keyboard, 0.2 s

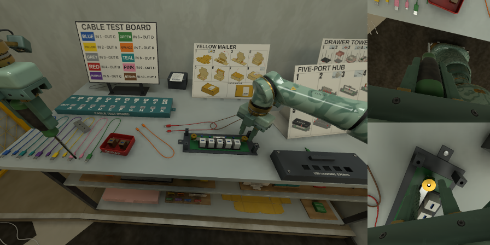R 250 411 375, -1 100 0, 59 0 -81, 31. L -307 203 222, 0 100 0, 100 0 -7, 29. Base. Camera 467, 0 68 74, 100 0 0

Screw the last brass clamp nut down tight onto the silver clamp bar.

R> q25 L> x10
